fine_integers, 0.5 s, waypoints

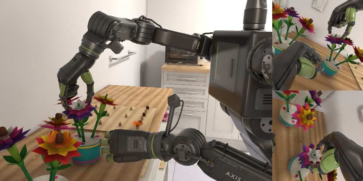R 553 80 216, -4 -27 -96, 85 49 -18, 33, tips 15 14 124, 15 80 126, 6 43 75, -10 41 66, -22 39 60. L 448 142 130, 30 -87 -40, -95 -25 -16, 11, tips 15 -34 124, 21 -60 125, 4 -60 125, -12 -60 122, -28 -62 109. Base. Camera 442 786 419, -7 -97 -23, -100 7 1
55334,7977,21592,14867,26295,-3959,3284,1510,1372,12434,1505,7988,12575,612,4322,7464,-955,4074,6619,-2162,3908,5999,44819,14156,12988,17013,-14627,12701,1106,1469,-3360,12427,2103,-5952,12545,410,-5980,12490,-1249,-6014,12178,-2782,-6214,10929,0,0,0

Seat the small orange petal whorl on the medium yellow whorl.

52452,4624,25786,18429,24146,-3596,3198,1513,1453,12435,1504,7918,12563,606,4326,7387,-956,4076,6573,-2127,3878,5925,44799,14199,12987,17024,-14638,12690,1094,1469,-3369,12427,2100,-5920,12572,412,-5988,12488,-1251,-6009,12180,-2775,-6211,10930,-6,-7,0
